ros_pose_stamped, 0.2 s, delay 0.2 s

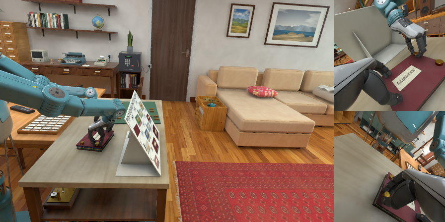R 492 -148 843, 0 0 -100, -73 69 0, 12, tips 15 31 124, 24 58 126, 6 59 126. L 552 -7 842, -21 -27 -94, -66 75 -6, 59, tips 17 -9 124, 21 -83 125, 5 -84 125. Base. Camera 293 -1109 1388, 49 79 -36, 86 -51 6
right_pose: {position: {x: 0.4917, y: -0.1476, z: 0.8430}, orientation: {x: 0.395, y: -0.919, z: 0.001, w: 0.000}}
right_gripper: {position: 0.0125}
right_thumb: {thumb_x: 0.0149, thumb_y: 0.0312, thumb_z: 0.1245}
right_index: {index_x: 0.0241, index_y: 0.0580, index_z: 0.1261}
right_middle: {middle_x: 0.0060, middle_y: 0.0594, middle_z: 0.1256}
left_pose: {position: {x: 0.5516, y: -0.0065, z: 0.8419}, orientation: {x: 0.346, y: -0.922, z: 0.090, w: 0.149}}
left_gripper: {position: 0.0592}
left_thumb: {thumb_x: 0.0174, thumb_y: -0.0094, thumb_z: 0.1240}
left_index: {index_x: 0.0212, index_y: -0.0834, index_z: 0.1255}
left_middle: {middle_x: 0.0052, middle_y: -0.0838, middle_z: 0.1252}
base: {forward: 0.0000, left: 0.0000, turn_left: 0.000}

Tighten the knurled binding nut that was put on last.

right_pose: {position: {x: 0.4920, y: -0.1482, z: 0.8427}, orientation: {x: 0.017, y: -1.000, z: 0.002, w: 0.001}}
right_gripper: {position: 0.0000}
right_thumb: {thumb_x: 0.0169, thumb_y: 0.0487, thumb_z: 0.1185}
right_index: {index_x: 0.0218, index_y: 0.0506, index_z: 0.1220}
right_middle: {middle_x: 0.0061, middle_y: 0.0506, middle_z: 0.1212}
left_pose: {position: {x: 0.5502, y: -0.0054, z: 0.8350}, orientation: {x: 0.346, y: -0.922, z: 0.088, w: 0.150}}
left_gripper: {position: 0.0586}
left_thumb: {thumb_x: 0.0153, thumb_y: -0.0100, thumb_z: 0.1241}
left_index: {index_x: 0.0211, index_y: -0.0836, index_z: 0.1255}
left_middle: {middle_x: 0.0045, middle_y: -0.0833, middle_z: 0.1249}
base: {forward: 0.0002, left: 0.0001, turn_left: 0.000}
